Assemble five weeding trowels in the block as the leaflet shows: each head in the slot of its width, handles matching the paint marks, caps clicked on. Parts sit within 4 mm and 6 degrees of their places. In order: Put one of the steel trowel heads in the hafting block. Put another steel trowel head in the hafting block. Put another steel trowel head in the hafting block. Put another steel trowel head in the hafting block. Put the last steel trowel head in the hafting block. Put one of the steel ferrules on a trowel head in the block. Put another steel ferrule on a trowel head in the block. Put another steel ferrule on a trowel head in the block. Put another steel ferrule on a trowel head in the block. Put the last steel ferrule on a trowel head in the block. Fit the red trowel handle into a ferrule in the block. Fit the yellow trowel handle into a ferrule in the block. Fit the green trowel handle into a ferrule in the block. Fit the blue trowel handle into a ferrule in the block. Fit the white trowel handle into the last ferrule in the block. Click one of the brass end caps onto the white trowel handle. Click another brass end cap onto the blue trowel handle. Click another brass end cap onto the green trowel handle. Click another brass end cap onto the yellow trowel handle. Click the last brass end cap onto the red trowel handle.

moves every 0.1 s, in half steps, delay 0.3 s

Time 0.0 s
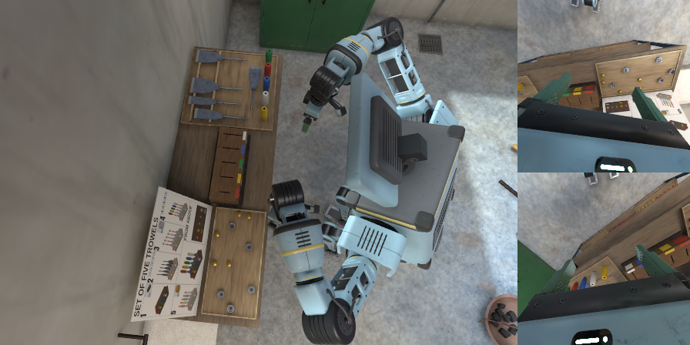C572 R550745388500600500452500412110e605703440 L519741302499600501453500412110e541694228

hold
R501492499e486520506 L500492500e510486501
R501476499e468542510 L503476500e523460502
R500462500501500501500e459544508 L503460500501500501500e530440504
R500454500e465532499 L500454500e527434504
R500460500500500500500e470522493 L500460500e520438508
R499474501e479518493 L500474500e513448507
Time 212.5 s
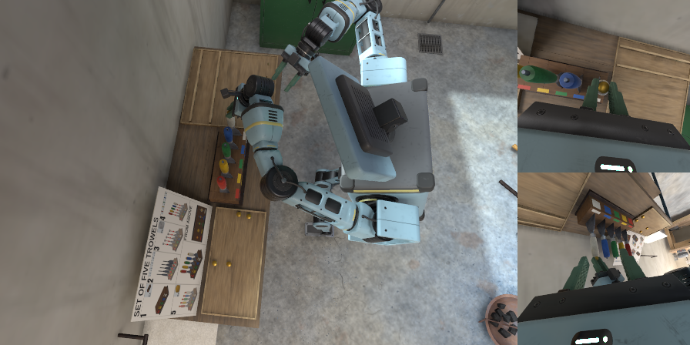C572 R521742420443564449567500426057e606731498 L474753395449586505510500599019e516716317

L500486500
hold
L500496500
hold
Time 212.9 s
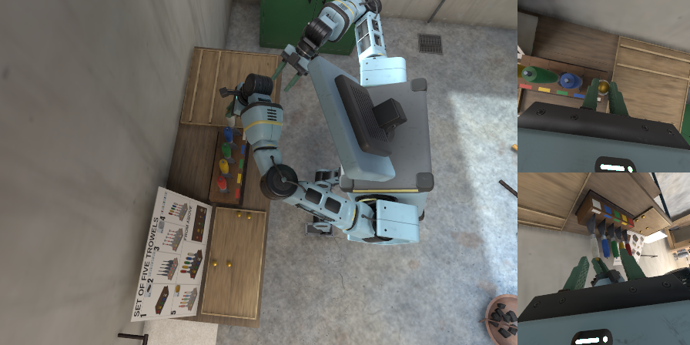C572 R521742420443564449567500426057e606731498 L474751395450587505510500599019e516716318

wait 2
L503506500
L503512500
hold
L501502499
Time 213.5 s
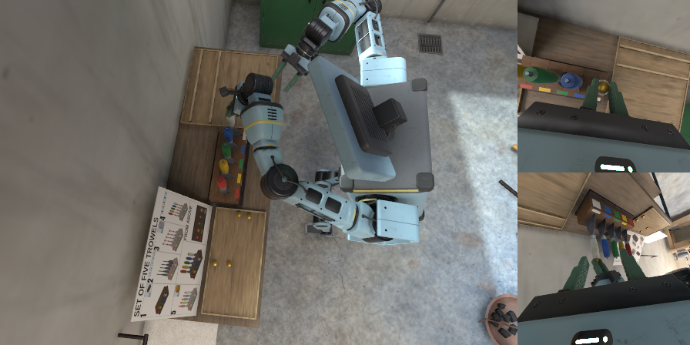C572 R521742420443564449567500426057e606731498 L474752395450587505510500599019e516715318

L503498500
hold
hold
L500498500
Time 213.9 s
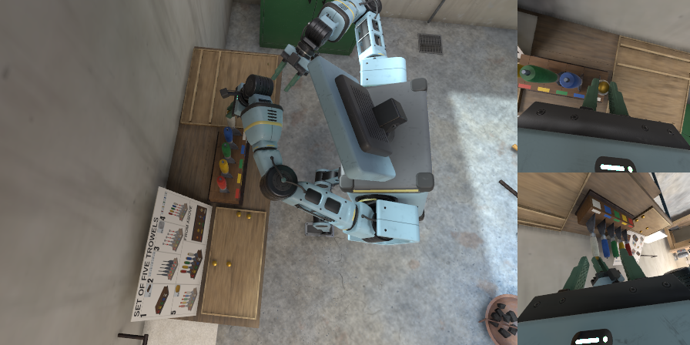C572 R521742420443564449567500426057e606731498 L474753395450587505510500599019e516716317

L500500500500500500521
hold
hold
hold
hold
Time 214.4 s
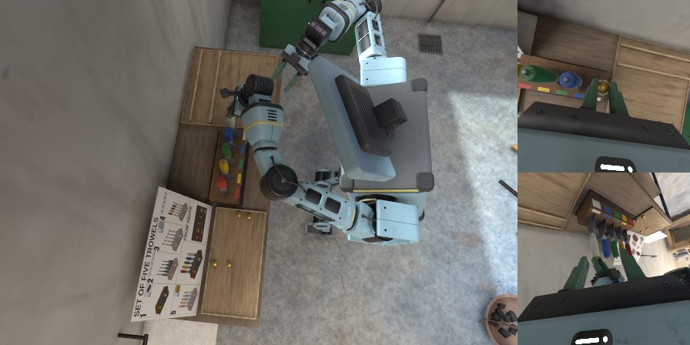C572 R521742420443564449567500426057e606731498 L474753395450587505510500599033e516716318

L500500500
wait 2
L521482495500500500488
L541470489500502500500
L540490464500514500500
L531522436500526500500
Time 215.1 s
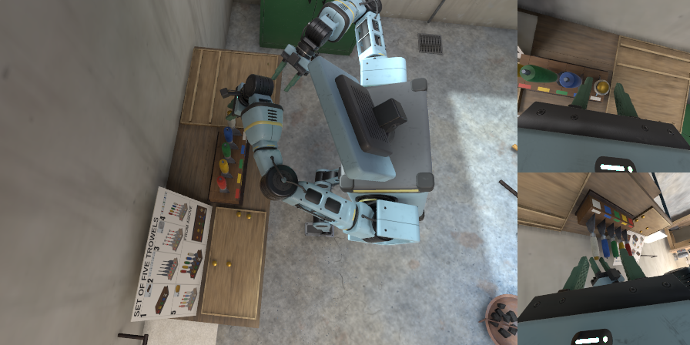C572 R521742420443564449567500426057e606731498 L475752395450587505510500599040e516715317

L520542422501532499500
L516550421500536497500
L514552422499536499500e488534388
L513552421500536500500e498530390
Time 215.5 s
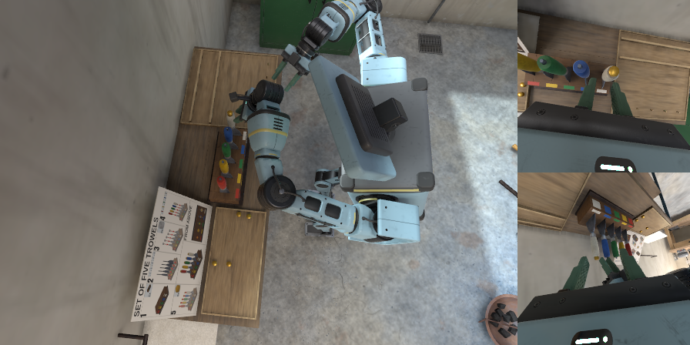C572 R521742420443564449567500426057e606731498 L482751388450586510520500598028e513715306

L510552421500536500500
L509550422500536500500
L506554422499534499500
L503552422499534499500
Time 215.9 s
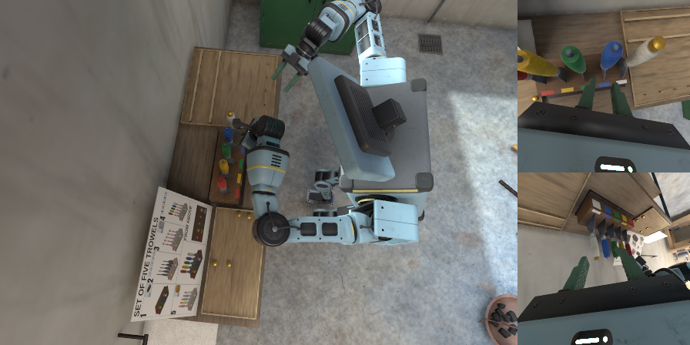C572 R521742420443564449567500426057e606732498 L486762370455586523546500589028e510722281

L500554422500536497500
L497552422501536499500
L493552421500534500500
L490552421500534500500e550520426
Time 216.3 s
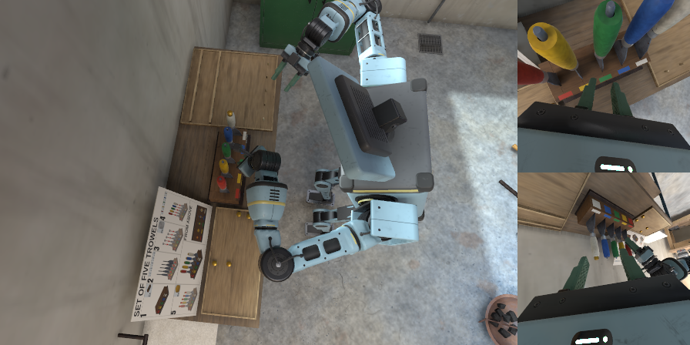C572 R521742420443564449567500426057e606732498 L487774353463586534568501573028e515731258

L489552422500536500500
L487552421500536500500
L487554421500536500500
L486552422499534501500
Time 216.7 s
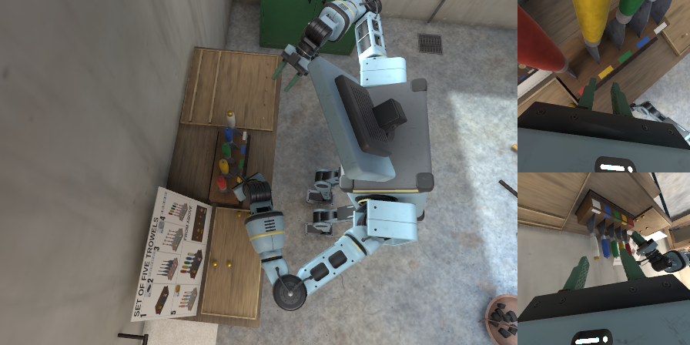C572 R521742420443564449567500426057e606731498 L486785336474587543585500553028e525738240

L489552434499532501500
L493552446500530500500
L498546470500524500500
L500540489500518500500
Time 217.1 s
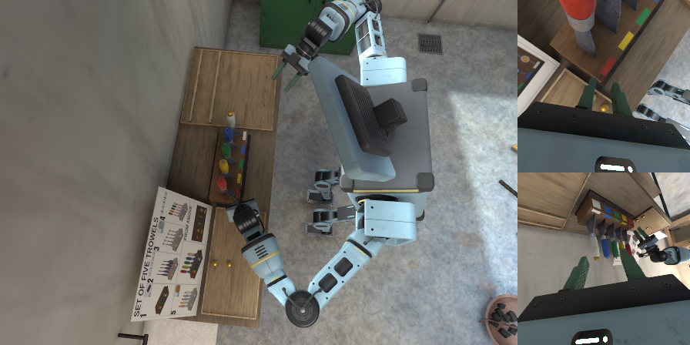C572 R521742420443564449567500426057e606731498 L483797318486587548596500528028e534743230

L500528500500512500500
L500516500
L500506500499502501500
L500502500
